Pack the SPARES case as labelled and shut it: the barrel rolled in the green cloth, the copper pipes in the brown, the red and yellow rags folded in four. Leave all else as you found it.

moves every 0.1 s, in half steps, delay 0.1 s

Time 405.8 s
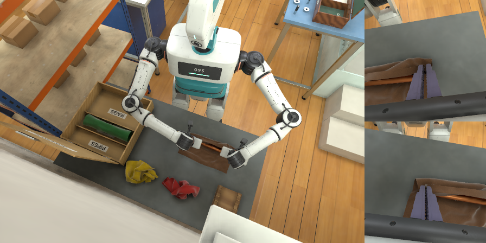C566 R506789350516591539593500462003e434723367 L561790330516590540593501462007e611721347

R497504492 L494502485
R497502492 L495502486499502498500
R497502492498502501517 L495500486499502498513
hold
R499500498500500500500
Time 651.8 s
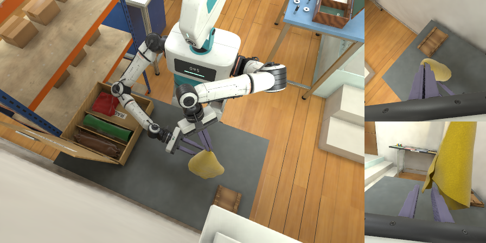C566 R518764321591517462462499408030e409749405 L520705309533587463412514455002e570652354

R524504493
R520506493
R512502496
R503500498
hold
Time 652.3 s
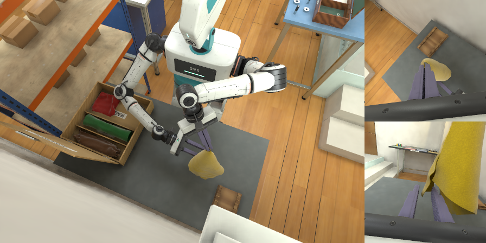C566 R523765319591517462462499408030e413750401 L520705309533587463412514455002e570652354

hold
hold
hold
hold
hold
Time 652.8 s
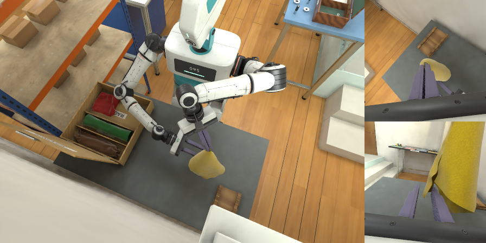C566 R523765319591517462462499408030e413749401 L520705309533587463412514455002e570652354

hold
hold
R500500500500500500470
hold
hold
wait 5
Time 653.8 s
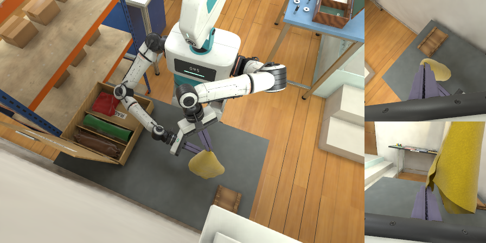C566 R523765319591517462462499408002e413749401 L520705309533587463412514455002e570652354

hold
hold
hold
hold
hold
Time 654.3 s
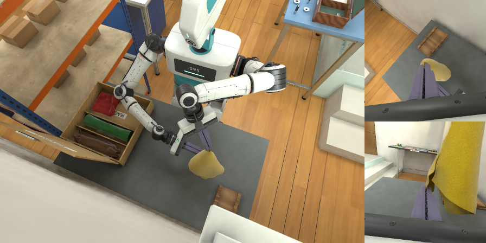C566 R523765319591517462462499408002e413749401 L520705309533587463412514455002e570652354

hold
hold
hold
hold
hold
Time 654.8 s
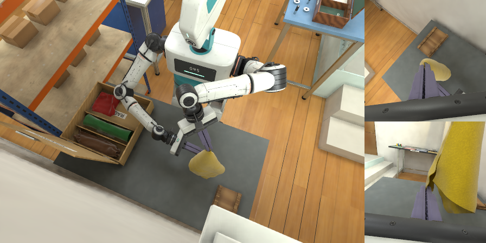C566 R523765319591517462462499408002e413749401 L520705309533587463412514455002e570652354

hold
hold
R480492502504502509500e474456491 L502500496501498509500
R459484505507504520500e451412486 L504500492506496518500
R450482506507504524500e449392487 L505500489508494521500
R451482508509502523500e459400495 L505500489508492521500
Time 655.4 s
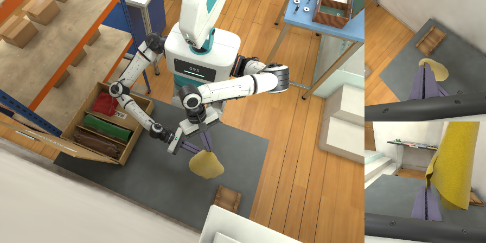C566 R519763320589524461460499408002e407740400 L520705308527590465412509454002e573653354

R450482506509504523500 L503500490508492521500
R452482505509504523500 L503500490508494521500
R454482501508504521500 L504504488508494519500
R454484498505504521500 L505510487507494517500
R455484495505504521500 L502512486506494515500
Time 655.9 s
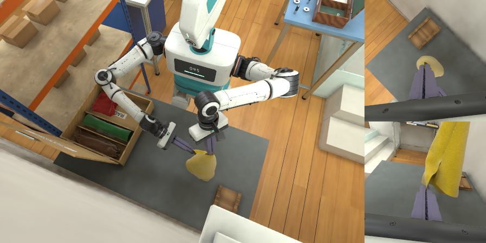C566 R506758321580545461457498410002e399715400 L521705305511596474415496448002e581656351

R457484498507504520500 L504510488504494517500
R456484497504504519500 L505510487504494517500
R456482497504502519500 L504512485506496515500
R456482497507502520500 L502512486506496515500
R457482494507504520500 L502512486506494515500
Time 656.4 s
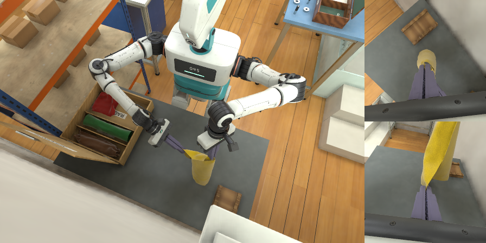C566 R493754320569561460455493411002e398700403 L522709302498598480419486443002e588661349

R461476491505504524500 L503518483506492518500
R462470488504504527500 L502524479508492521500
R464468487505504528500 L505526477508494521500
R462468485507504527500 L505526477508494521500
R462466485507504527500e531446492 L503526480508492521500
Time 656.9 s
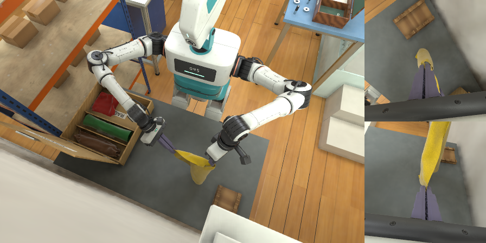C566 R482747318552577462454488412002e401688403 L523714296482597486426477437002e596668346

R464464487505504528500 L502526479508492521500
R471462486504504529500 L501524480508492521500
R477460485504502527500 L498522484508492521500e523520498
R478460483504502527500 L498522484508492521500e524522500
R478460483504502527500 L498522484508492521500
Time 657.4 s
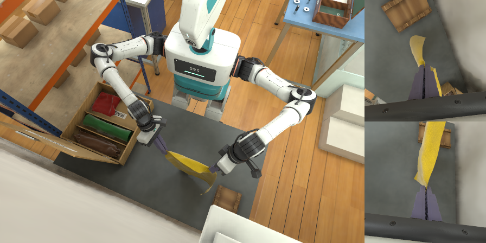C566 R473737314530589466455481413002e411675399 L523721291464593492437469429002e603675345

R480460482504502527500 L498522484508492521500
R481460484503502525500 L500520486507494520500
R489476491502502516500 L499512491504496512500
R496492498
hold
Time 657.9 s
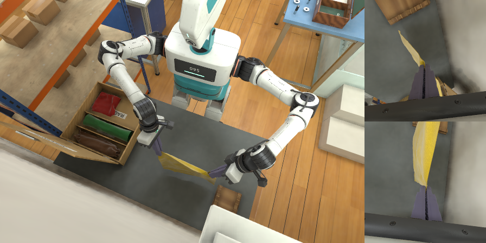C566 R469727310509595469458475413002e423667395 L523726287448586495447463424002e609683344

L500500500
hold
hold
hold
hold
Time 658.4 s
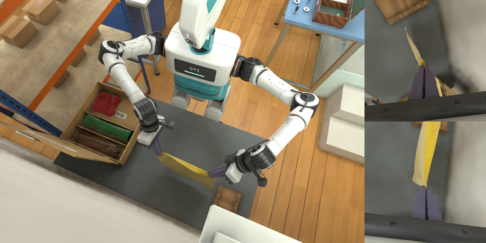C566 R468727310509595469458475413002e423667395 L523726287448586495447463424002e609683344

hold
hold
hold
hold
hold
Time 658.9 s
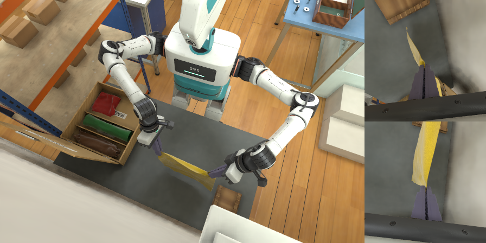C566 R468727310509595469458475413002e423667395 L523726287448586495447463424002e609683344

hold
hold
hold
hold
hold
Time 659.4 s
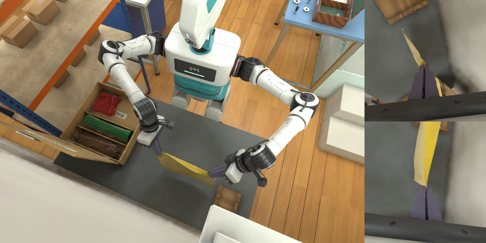C566 R468727310509595469458475413002e423667395 L523726287449586495447463424002e609683344

hold
hold
hold
hold
hold
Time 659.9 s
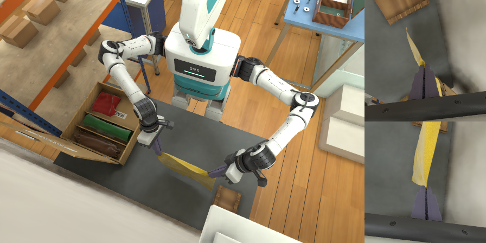C566 R468727310509595469458475413002e423667395 L523726287449586495447463424002e609683344

hold
hold
hold
hold
hold
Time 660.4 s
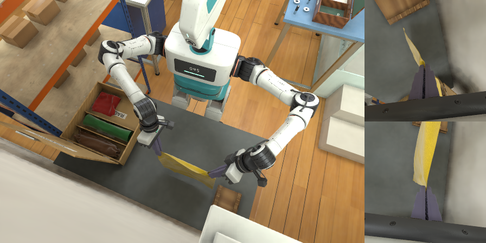C566 R468727310509595469458475413002e423667395 L523726287449586495447463424002e609683344

hold
hold
hold
hold
hold
